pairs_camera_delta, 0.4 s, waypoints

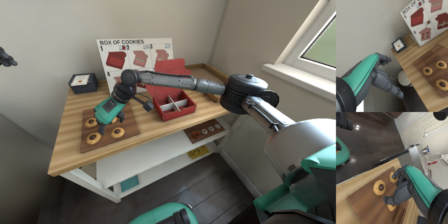R -223 57 450, -28 53 80, -65 52 -56, 44, tips 15 6 125, 15 87 126, 6 43 74, -10 41 66, -21 39 59. L -431 -103 280, -5 70 71, 34 68 -65, 96, tips 15 12 123, 21 -106 124, 4 -106 125, -13 -107 122, -28 -104 102. Base. Camera 430, 5 -71 -71

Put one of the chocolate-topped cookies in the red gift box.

R: position x=+10 y=+22 z=+23 grip=-5 thumb thumb_x=+0 thumb_y=+2 thumb_z=+0 index index_x=+0 index_y=-7 index_z=+0 middle middle_x=+0 middle_y=+0 middle_z=+0 ring ring_x=+0 ring_y=+0 ring_z=+0 little little_x=+0 little_y=+0 little_z=+0 | L: position x=+0 y=+0 z=+0 | base forward=+0 left=+0 turn_left=+0.0
